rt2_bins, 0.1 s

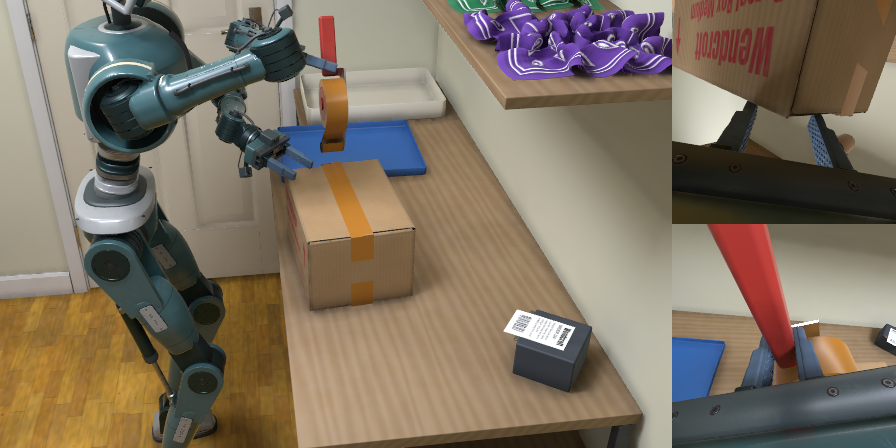R 466 3 1200, 93 -7 -36, 5 -94 34, 22. L 381 -69 987, 72 -64 -26, 66 75 -1, 56. Base. Camera 260 -1674 1828, 11 84 -53, 99 -14 -1

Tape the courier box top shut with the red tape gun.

0 128 110 131 139 129 128 255 128 128 128 128 128 128 124 128 128 128
